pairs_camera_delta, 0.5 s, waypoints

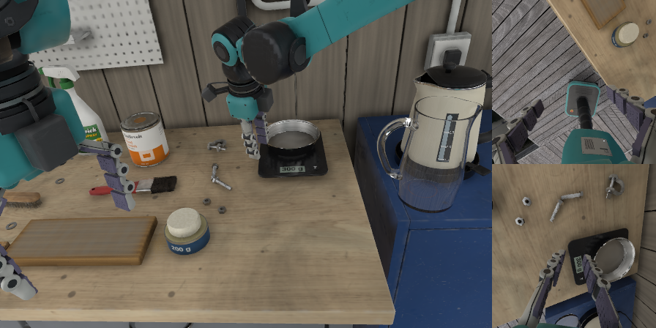R 27 -45 791, 17 64 75, 41 -74 53, 36. L -173 85 372, 11 82 56, 49 -54 68, 116. Camera 527, -11 -82 -56

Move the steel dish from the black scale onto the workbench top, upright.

R: position x=+51 y=-16 z=+51 rotation rx=+2.9 ry=+1.0 rz=-5.2 grip=+1 | L: position x=+0 y=+0 z=+0 rotation rx=-0.1 ry=+0.0 rz=+0.0
